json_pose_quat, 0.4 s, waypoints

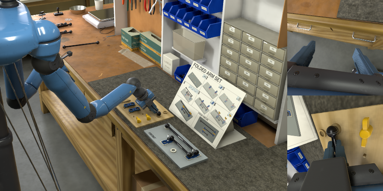R 685 -102 32, 56 -4 -82, -82 6 -57, 9. L 419 402 101, 51 29 -81, 0 -94 -33, 94. Base. Camera -434 -1686 1192, 48 73 -48, 83 -55 0
{"right": {"position": [0.685, -0.102, 0.032], "rotation": [0.202, -0.649, 0.701, -0.216], "gripper": 0.009}, "left": {"position": [0.419, 0.402, 0.101], "rotation": [0.162, -0.950, 0.043, -0.262], "gripper": 0.094}, "base": [0.000, 0.000, 0.000]}

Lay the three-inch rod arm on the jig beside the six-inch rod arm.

{"right": {"position": [0.674, -0.119, 0.082], "rotation": [0.207, -0.646, 0.700, -0.222], "gripper": 0.000}, "left": {"position": [0.418, 0.402, 0.101]}}
